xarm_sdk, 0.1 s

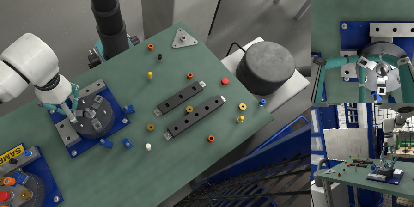R 556 -326 86, -4 -8 -100, 41 91 -9, 20, tips 0 -14 198, 15 10 199, -15 9 199. Base. Camera 918 -209 742, -36 19 -91, 48 88 -1
arm.set_servo_cartesian([556.5, -326.1, 86.3, -174.7, -0.4, 155.9])
arm.set_gripper_position(99)
arm.move_thumb(0.0, -14.2, 198.4)
arm.move_index(15.4, 9.9, 199.1)
arm.move_middle(-14.7, 8.8, 199.0)
base.move(0.0, 0.0, 0.0)

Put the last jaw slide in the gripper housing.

arm.set_servo_cartesian([556.7, -325.3, 85.8, -174.7, -0.5, 156.1])
arm.set_gripper_position(26)
arm.move_thumb(1.0, -12.3, 197.7)
arm.move_index(1.4, 5.4, 194.1)
arm.move_middle(-1.7, 4.8, 194.5)
